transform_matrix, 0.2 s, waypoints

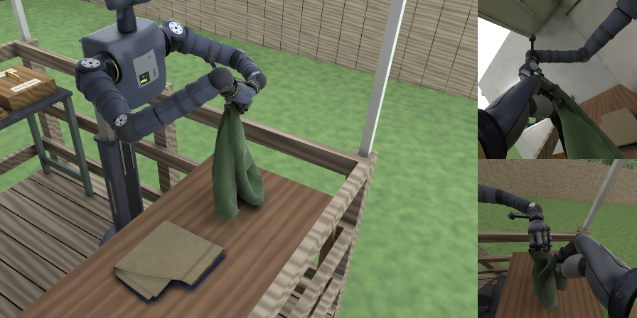R 536 -67 499, -42 22 -88, 46 89 0, 0, tips 15 41 124, 21 50 126, 5 48 126, -12 47 122, -28 49 109. L 489 11 414, 7 -79 -61, -6 61 -79, 0, tips 17 -56 118, 24 -60 127, 3 -55 125, -13 -51 121, -28 -53 110. Base. Camera 1187 -1194 1224, -39 71 -59, 87 49 2
right matrix: -0.785 0.456 -0.419 0.536 0.402 0.890 0.216 -0.067 0.472 0.001 -0.882 0.499; gripper: 0.000; thumb: 0.015 0.041 0.124; index: 0.021 0.050 0.126; middle: 0.005 0.048 0.126; ring: -0.012 0.047 0.122; little: -0.028 0.049 0.109
left matrix: -0.995 -0.062 0.072 0.489 -0.095 0.609 -0.787 0.011 0.005 -0.791 -0.612 0.414; gripper: 0.000; thumb: 0.017 -0.056 0.118; index: 0.024 -0.060 0.127; middle: 0.003 -0.055 0.125; ring: -0.013 -0.051 0.121; little: -0.028 -0.053 0.110
base: 0.000 0.000 0.000

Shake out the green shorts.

right matrix: -0.785 0.456 -0.419 0.536 0.402 0.890 0.215 -0.067 0.471 0.001 -0.882 0.499; thumb: 0.021 0.083 0.099; index: 0.018 0.024 0.112; middle: 0.006 0.034 0.117; little: -0.028 0.050 0.109
left matrix: -0.995 -0.062 0.073 0.488 -0.096 0.609 -0.788 0.011 0.005 -0.791 -0.612 0.415; thumb: 0.016 -0.037 0.123; index: 0.021 -0.062 0.125; middle: 0.004 -0.065 0.125; ring: -0.013 -0.065 0.122; little: -0.029 -0.067 0.110
